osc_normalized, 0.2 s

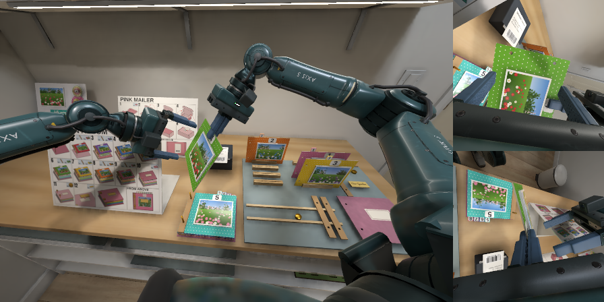R 465 -116 291, 0 57 -82, 1 82 57, 2. L 507 -35 263, 19 -80 -56, 0 -57 82, 108. Base. Camera 111 -29 511, 75 -27 -61, -34 -94 0

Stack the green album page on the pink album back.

[0.000, 0.000, 0.000, 0.000, 0.000, 0.000, 1.00, 0.000, 0.000, 0.000, 0.000, 0.000, 0.000, -0.97, -0.015, -0.030, 0.006]
